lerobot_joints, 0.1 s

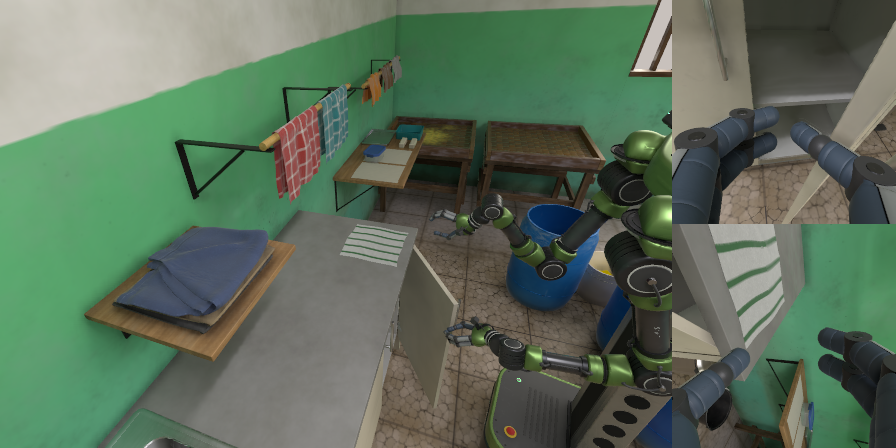R joints -19 14 126 -10 -109 13, 628 -94 1038, 95 1 -31, 31 0 95, 53, tips 0 -36 146, 12 34 147, -12 34 147. L joints 10 -30 113 71 -54 23, 461 179 772, 90 -2 -43, -2 -100 0, 9, tips 0 14 145, 12 -12 147, -12 -12 147. Torso joints 548. Base. Camera 354 1083 1838, 45 -70 -56, -86 -51 -5
{"right_j1.pos": -19.4, "right_j2.pos": 14.5, "right_j3.pos": 125.8, "right_j4.pos": -10.3, "right_j5.pos": -109.5, "right_j6.pos": 12.7, "right_grip.pos": 42, "right_thumb_x.pos": 0.0, "right_thumb_y.pos": -35.7, "right_thumb_z.pos": 145.6, "right_index_x.pos": 11.5, "right_index_y.pos": 34.3, "right_index_z.pos": 146.5, "right_middle_x.pos": -11.5, "right_middle_y.pos": 34.4, "right_middle_z.pos": 146.6, "left_j1.pos": 10.4, "left_j2.pos": -29.7, "left_j3.pos": 113.1, "left_j4.pos": 70.9, "left_j5.pos": -54.2, "left_j6.pos": 22.8, "left_grip.pos": 7, "left_thumb_x.pos": 0.0, "left_thumb_y.pos": 13.8, "left_thumb_z.pos": 145.4, "left_index_x.pos": 11.5, "left_index_y.pos": -12.4, "left_index_z.pos": 146.8, "left_middle_x.pos": -11.5, "left_middle_y.pos": -12.2, "left_middle_z.pos": 146.7, "t1.pos": 547.8, "forward.pos": 0.0, "left.pos": 0.0, "turn_left.pos": 0.0}

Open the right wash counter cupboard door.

{"right_j1.pos": -19.4, "right_j2.pos": 14.4, "right_j3.pos": 125.8, "right_j4.pos": -10.3, "right_j5.pos": -109.5, "right_j6.pos": 12.7, "right_grip.pos": 42, "right_thumb_x.pos": 0.0, "right_thumb_y.pos": -36.0, "right_thumb_z.pos": 145.6, "right_index_x.pos": 11.5, "right_index_y.pos": 34.5, "right_index_z.pos": 146.5, "right_middle_x.pos": -11.5, "right_middle_y.pos": 34.6, "right_middle_z.pos": 146.6, "left_j1.pos": 17.2, "left_j2.pos": -19.5, "left_j3.pos": 106.4, "left_j4.pos": 71.1, "left_j5.pos": -71.4, "left_j6.pos": 19.4, "left_grip.pos": 8, "left_thumb_x.pos": 0.0, "left_thumb_y.pos": 14.3, "left_thumb_z.pos": 146.0, "left_index_x.pos": 11.5, "left_index_y.pos": -13.0, "left_index_z.pos": 147.1, "left_middle_x.pos": -11.5, "left_middle_y.pos": -12.9, "left_middle_z.pos": 146.9, "t1.pos": 547.8, "forward.pos": -0.2, "left.pos": 0.0, "turn_left.pos": 0.0}
